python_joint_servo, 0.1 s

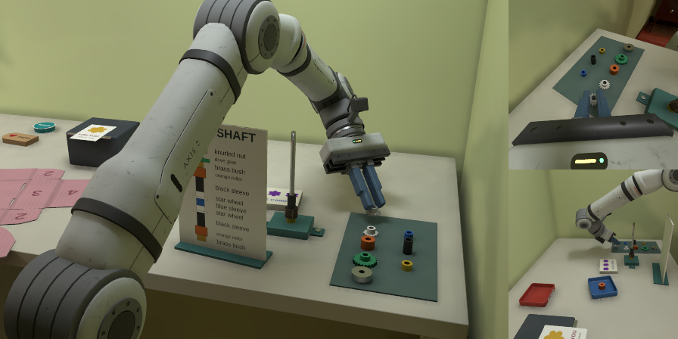R joints -4 48 74 -37 94 -41, 617 -94 41, -44 -63 -64, -82 58 0, 12. Torso joints 357. Camera -267 -440 483, 77 51 -38, 56 -83 0
arm.servo_j([-0.070, 0.837, 1.288, -0.639, 1.647, -0.720])
arm.gripper.move(0.012)
torso.move(0.357)

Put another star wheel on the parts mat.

arm.servo_j([-0.069, 0.856, 1.299, -0.638, 1.620, -0.704])
arm.gripper.move(0.008)
